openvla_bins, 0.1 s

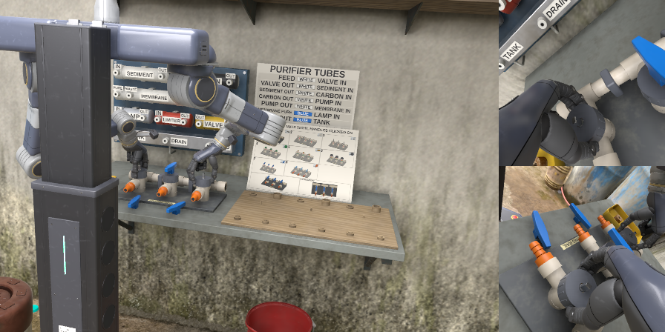R -168 51 1683, -6 96 26, -98 0 -22, 49, tips 14 15 124, 24 80 125, 7 79 125, -10 40 59, -21 40 54. L -413 24 1727, -7 96 26, -14 24 -96, 49, tips 16 -14 125, 24 -79 126, 6 -78 125, -9 -40 59, -21 -39 54. Base. Camera 582, 7 -96 -26

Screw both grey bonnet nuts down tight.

128 128 128 125 166 139 92 128 128 128 128 128 128 128 128 128 128 128 128 128 128 128 128 128 128 125 166 139 92 128 128 128 128 128 128 128 128 128 128 128 128 128 128 128 128 128 128
